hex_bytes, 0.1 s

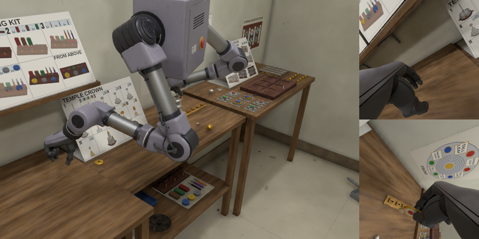R 37 712 1710, 56 80 22, -43 5 90, 0, tips 15 38 124, 21 54 125, 5 52 125, -11 40 59, -27 38 54. L -382 691 1015, -7 100 -4, 93 5 -37, 40, tips 15 -19 124, 23 -75 125, 5 -74 125, -11 -40 66, -27 -38 59. Base. Camera 888, 2 45 89, 100 -5 0

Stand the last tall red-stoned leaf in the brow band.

8827268168CC7D3916FFF800800800800800800800800800800800800800800800800800800800800800941800800800800800800800800800800800800800800800800800800
